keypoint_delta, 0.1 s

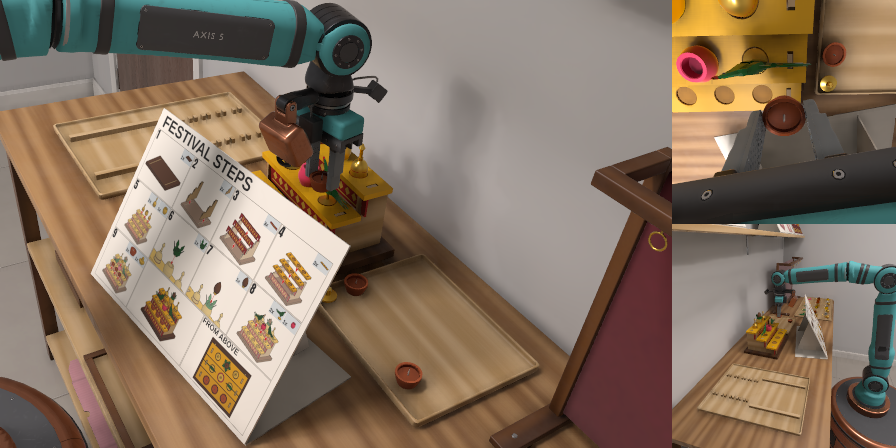R 36 595 947, 1 100 0, 69 -1 -72, 39. Base. Camera 1543, 6 59 81, 100 -10 0

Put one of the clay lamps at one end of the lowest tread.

R466539516507499495491500508 B500500500
